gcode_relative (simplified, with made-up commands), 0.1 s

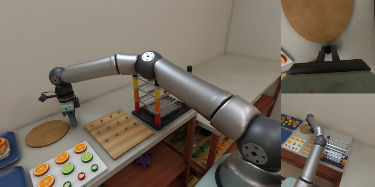R 676 249 15, 0 0 -100, 94 -34 0, 21. Base. Camera 0 391 471, 69 -55 -47, -65 -76 -5

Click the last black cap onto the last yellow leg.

G91 G1 X0.4 Y-1.0 Z8.4 A0.0 B0.0 C0.0 S0.2
